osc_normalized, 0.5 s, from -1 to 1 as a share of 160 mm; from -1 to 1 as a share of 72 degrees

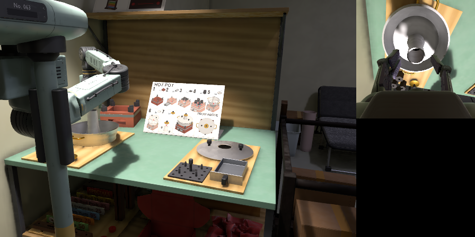R 817 196 946, 1 0 -100, 19 -98 0, 74. Base. Camera -431 -562 1242, 94 24 -25, 25 -97 1

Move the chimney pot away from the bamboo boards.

[0.001, -0.002, -0.263, 0.000, 0.000, 0.000, 0.35, 0.000, 0.000, 0.000]
